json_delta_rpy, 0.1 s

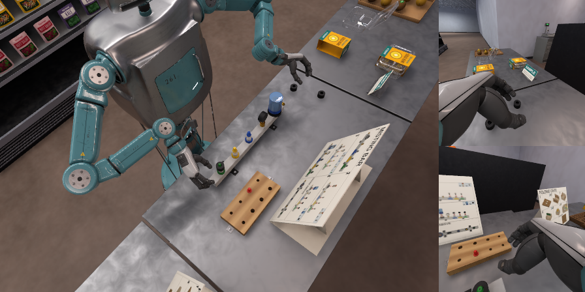R 410 -191 165, 40 40 -82, 70 -72 -1, 44, tips 15 17 125, 22 76 126, 4 77 126. L 430 388 159, 67 -5 -74, -6 -100 2, 45, tips 16 -16 125, 21 -77 126, 4 -77 126. Base. Camera 775 -449 1049, -39 35 -85, 76 64 -9

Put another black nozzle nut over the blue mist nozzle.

{"right": {"position": {"x": 0.8, "y": -2.3, "z": 1.6}, "rotation": {"roll": 0.0, "pitch": -0.3, "yaw": -0.8}}, "left": {"position": {"x": -13.3, "y": 7.9, "z": -14.4}, "rotation": {"roll": 0.0, "pitch": 1.9, "yaw": 2.9}, "grip": 0.45}}
